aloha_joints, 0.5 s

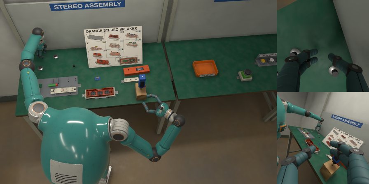R joints 14 41 76 122 137 -93 31, 291 -374 245, 48 87 -7, 80 -41 43, 35, tips 0 -26 145, 12 25 146, -12 25 146. L joints 114 62 -86 35 -84 89 -10, 666 466 52, -2 12 -99, 99 -15 -4, 25, tips 0 22 145, 12 -20 146, -12 -21 146. Torso joints 345. Base. Camera -468 -360 1591, 51 3 -86, 14 -99 5
[1.990, 1.076, -1.504, 0.609, -1.471, 1.548, -0.183, 0.20, 0.000, 0.022, 0.145, 0.012, -0.020, 0.146, -0.012, -0.021, 0.146, 0.251, 0.714, 1.318, 2.133, 2.396, -1.625, 0.543, 0.27, 0.000, -0.026, 0.145, 0.012, 0.025, 0.146, -0.012, 0.025, 0.146, 0.345, 0.000, 0.000, 0.000]

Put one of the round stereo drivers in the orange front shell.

[2.024, 1.328, -1.535, 1.057, -1.448, 1.546, 0.015, 0.20, 0.000, 0.023, 0.145, 0.012, -0.021, 0.146, -0.012, -0.021, 0.146, 0.252, 0.714, 1.318, 2.132, 2.396, -1.625, 0.543, 0.28, 0.000, -0.026, 0.146, 0.012, 0.026, 0.147, -0.012, 0.026, 0.147, 0.345, 0.000, 0.000, 0.000]
